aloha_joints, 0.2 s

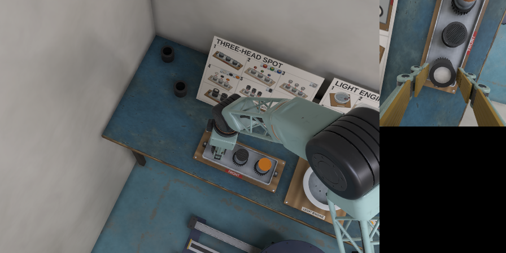R joints 32 35 116 0 29 -41, 608 -354 98, 0 0 -100, -15 99 0, 68. Torso joints 89. Base. Camera 571 40 1412, 12 -30 -95, -92 -40 1
[0.551, 0.607, 2.022, 0.005, 0.510, -0.710, 0.39, 0.089, 0.000, 0.000, 0.000]

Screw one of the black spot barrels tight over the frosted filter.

[0.551, 0.608, 2.020, 0.006, 0.512, -0.701, 0.28, 0.089, 0.000, 0.000, 0.000]
